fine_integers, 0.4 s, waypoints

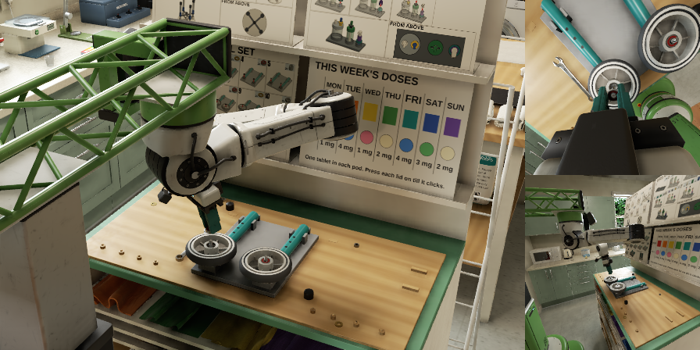R 568 76 143, 21 -12 -97, -50 -87 0, 20. Base. Camera -693 -661 1059, 80 38 -47, 43 -90 1
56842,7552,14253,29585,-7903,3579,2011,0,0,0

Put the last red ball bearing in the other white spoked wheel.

56888,7541,12634,29586,-7899,3581,23,9,-1,0
